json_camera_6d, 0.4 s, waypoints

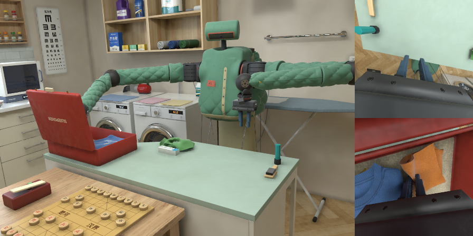R -554 152 1699, -20 89 41, -79 -39 47, 9. L 333 32 1515, 5 97 23, -81 -9 57, 27. Base. Camera 1375, -5 -97 -24
{"right": {"position": [-0.554, 0.152, 1.699], "rotation": [-0.578, 0.229, -0.783, -0.791, -0.394, 0.468], "gripper": 0.009}, "left": {"position": [0.333, 0.032, 1.515], "rotation": [-0.578, 0.216, -0.787, -0.815, -0.091, 0.573], "gripper": 0.027}, "base": [0.000, 0.000, 0.000]}

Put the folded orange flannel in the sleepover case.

{"right": {"position": [-0.554, 0.154, 1.699], "rotation": [-0.578, 0.229, -0.783, -0.791, -0.395, 0.468], "gripper": 0.006}, "left": {"position": [0.333, 0.032, 1.515], "rotation": [-0.578, 0.216, -0.787, -0.815, -0.092, 0.573], "gripper": 0.027}, "base": [0.000, 0.000, 0.000]}
